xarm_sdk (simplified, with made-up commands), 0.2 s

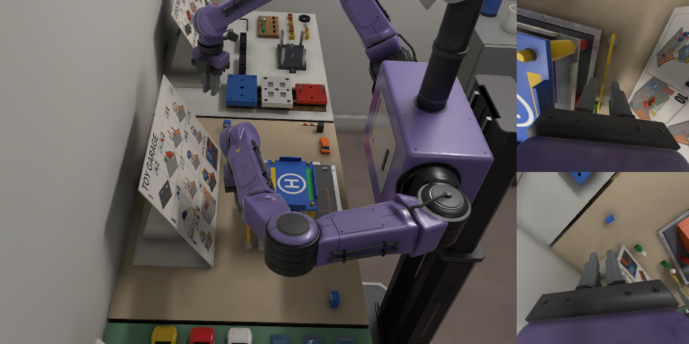R 539 -339 174, 0 0 -100, -87 49 0, 16. L 421 13 79, -12 -1 -99, 99 7 -12, 27. Base. Camera 438 909 1058, -3 -72 -69, -100 -1 6
right.set_servo_cartesian([539.1, -338.8, 174.1, 179.9, 0.0, -119.1])
right.set_gripper_position(146)
left.set_servo_cartesian([421.5, 13.4, 79.4, -173.1, 0.1, 93.9])
left.set_gripper_position(240)
base.move(0.0, 0.0, 0.0)

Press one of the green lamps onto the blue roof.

right.set_servo_cartesian([539.5, -338.6, 173.9, 179.9, 0.0, -119.1])
left.set_servo_cartesian([419.2, 15.1, 53.3, -173.1, 0.1, 94.4])
base.move(0.1, 0.0, 0.0)
